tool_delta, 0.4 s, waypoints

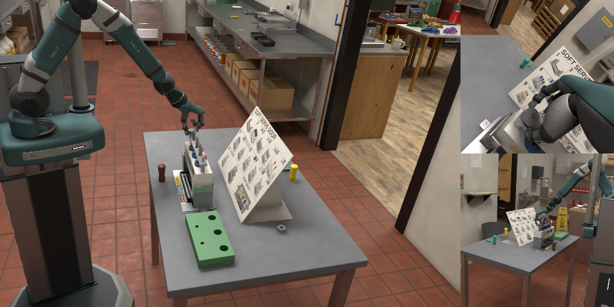R -96 661 1357, 1 100 1, 92 -2 39, 19, tips 7 20 125, 25 66 126, 6 43 73. Base. Camera 1714, 4 49 87, 100 -7 0

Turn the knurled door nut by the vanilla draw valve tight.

R500500500500500500481t500517499i500483496m500500500 B500500500
